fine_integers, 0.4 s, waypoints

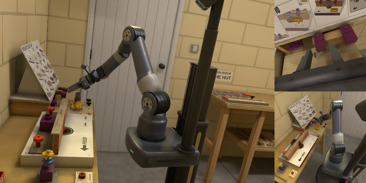R 437 -431 108, 82 -11 -57, -13 -99 0, 45. Base. Camera 540 1042 542, -33 -91 -26, -94 30 15
43720,-43128,10799,27221,-1751,14306,4508,0,0,0

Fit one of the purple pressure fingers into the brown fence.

46503,-43387,7834,27269,-1635,14328,4508,1,3,0
